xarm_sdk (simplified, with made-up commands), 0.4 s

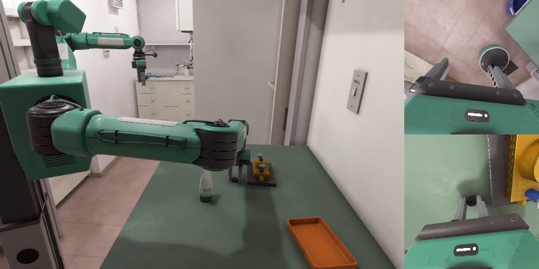R 642 -169 1021, 0 -1 -100, 84 -54 1, 25. L 418 525 1319, 0 0 -100, 0 -100 0, 110. Base. Camera 189 -931 1546, 35 86 -36, 92 -38 -1
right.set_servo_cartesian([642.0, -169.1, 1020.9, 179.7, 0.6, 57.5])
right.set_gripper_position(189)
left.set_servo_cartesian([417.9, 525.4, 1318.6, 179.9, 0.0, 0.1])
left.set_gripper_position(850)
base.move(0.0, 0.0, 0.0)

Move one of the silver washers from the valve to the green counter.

right.set_servo_cartesian([642.8, -170.1, 1018.7, 179.7, 0.7, 57.6])
right.set_gripper_position(305)
left.set_servo_cartesian([418.4, 525.4, 1318.6, 180.0, 0.0, 0.1])
